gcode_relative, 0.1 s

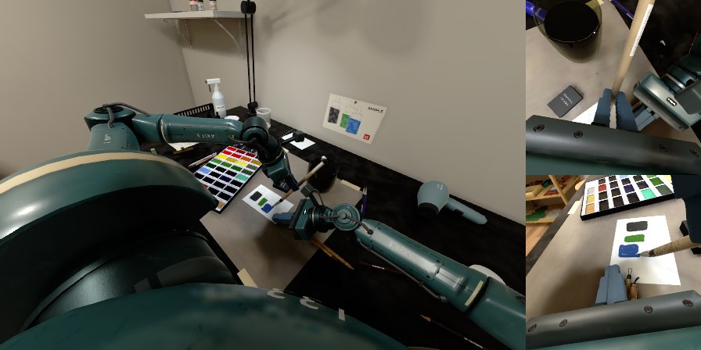R 342 258 16, -27 80 -54, 95 32 0, 0. L 420 265 101, 40 -37 -84, -68 -73 0, 10. Base. Head 46 41. Camera 88 60 475, 52 54 -66, 72 -70 0

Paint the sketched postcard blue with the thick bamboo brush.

T2 G91 G1 X0.1 Y4.7 Z0.2 A0.0 B0.0 C0.0 S0.0
